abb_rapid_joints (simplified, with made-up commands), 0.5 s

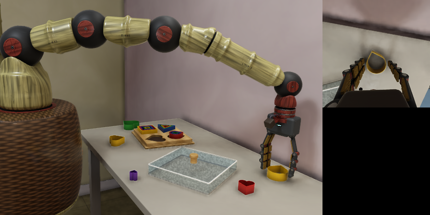R joints 33 75 7 34 0 64 -42, 736 -454 35, 0 1 -100, 16 -99 -1, 77. Torso joints 333. Base. Camera -90 -1054 446, 51 83 -22, 86 -52 2
MoveAbsJ [32.9,75.0,6.8,34.2,0.2,63.9,-42.2], v10, fine, tool0;
g_MoveTo 77.4;
Set_torso [332.7];
Set_base [0.0,0.0,0.0];

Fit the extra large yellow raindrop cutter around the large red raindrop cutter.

MoveAbsJ [32.9,74.8,6.9,34.4,0.2,63.8,-42.2], v10, fine, tool0;
g_MoveTo 62.5;
Set_base [-0.1,-0.2,0.0];
